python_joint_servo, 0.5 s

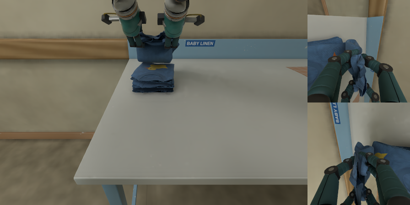R joints 109 22 -124 59 -116 35 93, 742 -58 957, 79 -2 -62, -62 0 -79, 4, tips 0 -13 147, 12 7 148, -12 9 148. L joints 109 26 -123 62 -118 26 87, 742 51 959, 77 -12 -62, 62 -9 78, 3, tips 0 12 147, 12 -7 148, -12 -8 148. Torso joints 483. Base. Head 0 34. Camera 197 0 1057, 83 0 -56, 0 -100 0
right.servo_j([1.910, 0.386, -2.163, 1.032, -2.031, 0.612, 1.628])
right.gripper.move(0.004)
right.move_thumb(0.000, -0.013, 0.147)
right.move_index(0.012, 0.007, 0.148)
right.move_middle(-0.012, 0.009, 0.148)
left.servo_j([1.905, 0.451, -2.154, 1.074, -2.056, 0.460, 1.525])
left.gripper.move(0.003)
left.move_thumb(0.000, 0.012, 0.147)
left.move_index(0.012, -0.007, 0.148)
left.move_middle(-0.012, -0.008, 0.148)
torso.move(0.483)
base.move(0.000, 0.000, 0.000)
head.move(0.001, 0.599)

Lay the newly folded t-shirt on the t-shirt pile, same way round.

right.servo_j([1.891, 0.424, -2.126, 1.180, -2.211, 0.691, 1.792])
right.gripper.move(0.000)
right.move_thumb(0.000, 0.000, 0.142)
right.move_index(0.012, -0.003, 0.144)
right.move_middle(-0.012, -0.001, 0.144)
left.servo_j([1.879, 0.497, -2.121, 1.215, -2.285, 0.530, 1.723])
left.gripper.move(0.000)
left.move_thumb(0.000, 0.000, 0.142)
left.move_index(0.012, 0.002, 0.144)
left.move_middle(-0.012, 0.001, 0.144)
head.move(0.001, 0.597)
